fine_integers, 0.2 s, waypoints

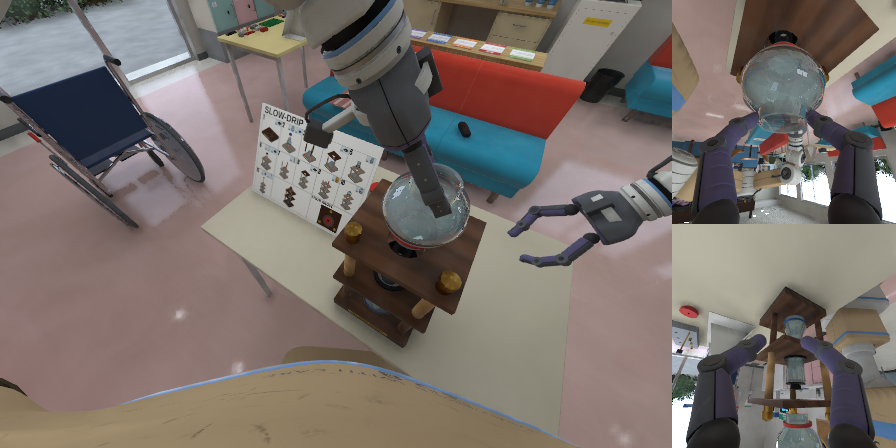R 354 -344 240, -2 57 -82, -100 -2 0, 40, tips 0 -29 146, 0 28 147. L 302 -97 441, 3 -57 -82, 100 5 0, 50, tips 0 32 146, 0 -35 147. Base. Head 4 54. Camera 95 3 634, 58 4 -81, 7 -100 0
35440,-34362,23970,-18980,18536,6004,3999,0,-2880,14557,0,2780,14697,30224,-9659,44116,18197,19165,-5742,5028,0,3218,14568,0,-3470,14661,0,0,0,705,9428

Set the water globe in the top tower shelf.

35430,-34386,23964,-18975,18540,6004,3996,0,-2921,14553,0,2770,14703,30223,-9661,44181,18200,19164,-5752,3585,0,939,13876,0,31,13464,2,-9,1,699,9417
